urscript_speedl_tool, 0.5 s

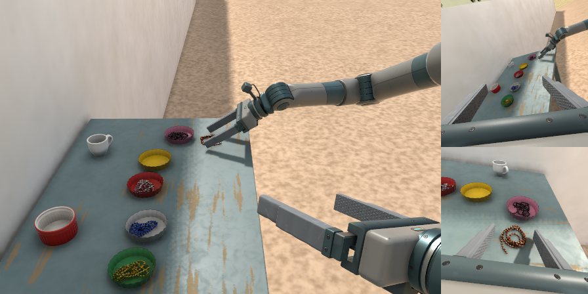R -39 629 1111, -83 56 6, 7 0 100, 90. L 114 336 403, -51 27 81, 84 33 42, 128. Camera 1472, 0 52 86, 100 1 0

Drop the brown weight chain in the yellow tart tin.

speedl(in_tool([-0.006, 0.000, 0.004, 0.00, 0.00, 0.00]), a=5) # right
rq_move(77) # right
speedl(in_tool([0.000, 0.000, -0.001, 0.00, 0.00, 0.00]), a=5) # left
rq_move(0) # left
